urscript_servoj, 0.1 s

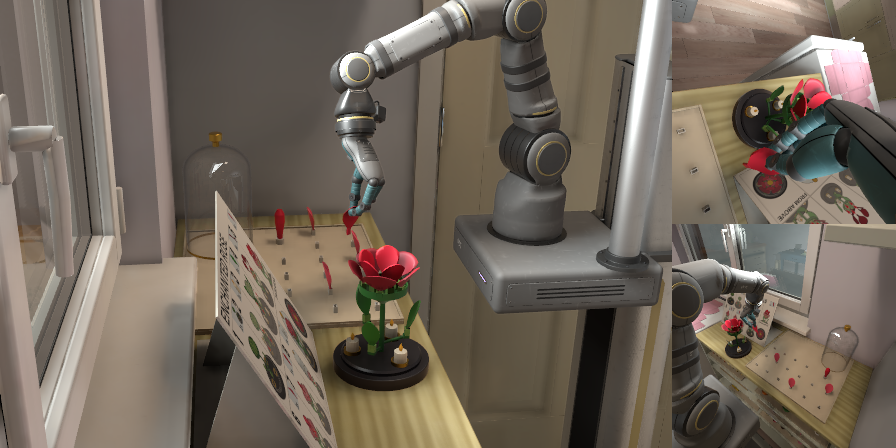R joints -15 8 1 103 25 65 -113, 417 162 220, 28 -17 -95, -39 88 -27, 0, tips 13 34 104, 18 44 106, 3 45 105. Torso joints 586. Base. Camera 626 1455 711, -13 -92 -37, -99 13 1
servoj([-0.2667, 0.1464, 0.0192, 1.8010, 0.4361, 1.1272, -1.9666])
rq_move(255)
set_thumb([0.013, 0.034, 0.104])
set_index([0.018, 0.044, 0.106])
set_middle([0.003, 0.045, 0.105])
set_torso([0.586])
set_base([0.000, 0.000, 0.0000])

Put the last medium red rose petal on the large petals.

servoj([-0.3173, 0.1895, 0.1004, 1.6735, 0.4209, 1.3042, -2.1521])
rq_move(253)
set_thumb([0.015, 0.045, 0.100])
set_index([0.017, 0.035, 0.102])
set_middle([0.004, 0.042, 0.103])
set_base([0.000, 0.000, -0.0003])
